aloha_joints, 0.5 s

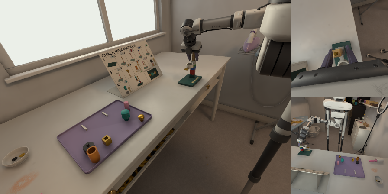R joints 101 97 -93 100 -111 92 101, 542 -504 152, -10 -46 -88, -98 20 0, 38. Torso joints 625. Base. Camera 368 419 436, 46 -72 -52, -87 -47 -11
[1.765, 1.698, -1.619, 1.750, -1.937, 1.598, 1.764, 0.35, 0.625, 0.000, 0.000, 0.000]

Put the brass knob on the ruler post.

[1.713, 1.730, -1.546, 1.941, -1.763, 1.695, 1.602, 0.39, 0.625, 0.000, 0.000, 0.000]
